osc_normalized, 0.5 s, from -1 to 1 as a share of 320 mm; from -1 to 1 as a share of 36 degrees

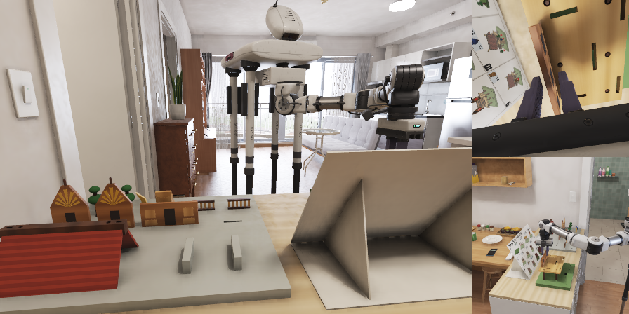R 843 -32 175, 0 1 -100, -97 26 0, 24. Base. Camera 1286 -661 344, -92 33 -23, 34 94 -1

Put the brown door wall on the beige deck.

[-0.232, -0.256, 0.062, 0.001, -0.007, 0.000, 0.48, 0.000, 0.000, 0.000]
